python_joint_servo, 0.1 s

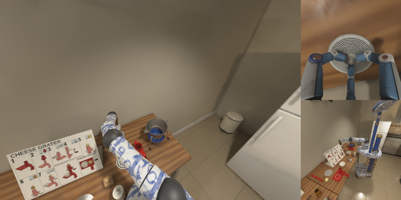R joints -25 81 -47 50 53 66 -52, 679 75 7, 0 0 -100, 78 63 0, 28, tips 0 -22 133, 19 11 133, -19 11 133. Torso joints 583. Base. Camera 16 107 825, 71 -42 -57, -51 -86 0
arm.servo_j([-0.431, 1.415, -0.828, 0.869, 0.925, 1.149, -0.912])
arm.gripper.move(0.028)
arm.move_thumb(0.000, -0.022, 0.133)
arm.move_index(0.019, 0.011, 0.133)
arm.move_middle(-0.019, 0.011, 0.133)
torso.move(0.583)
base.move(0.000, 0.000, 0.000)

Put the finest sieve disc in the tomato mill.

arm.servo_j([-0.432, 1.415, -0.828, 0.870, 0.925, 1.149, -0.912])
arm.gripper.move(0.018)
arm.move_thumb(0.000, -0.017, 0.133)
arm.move_index(0.014, 0.008, 0.133)
arm.move_middle(-0.015, 0.008, 0.133)
